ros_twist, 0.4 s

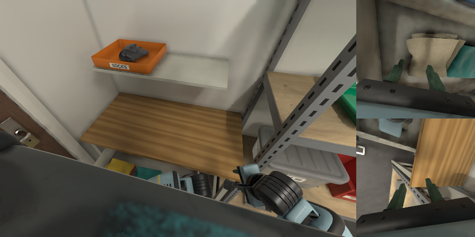R 330 -147 903, 44 13 -89, 79 42 45, 48. L 296 36 726, 15 23 -96, 1 97 23, 53. Base. Head 15 47. Camera 85 20 1443, 66 18 -73, 26 -97 0

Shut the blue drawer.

right_twist: {linear: {x: 0.000, y: 0.000, z: 0.000}, angular: {x: 0.00, y: 0.00, z: 0.00}}
right_gripper: {position: 0.048}
left_twist: {linear: {x: -0.003, y: -0.011, z: 0.082}, angular: {x: -0.21, y: -0.02, z: 0.00}}
left_gripper: {position: 0.053}
cmd_vel: {linear: {x: 0.000, y: 0.000}, angular: {z: 0.000}}
head: {pan: 0.00, tilt: 0.00}
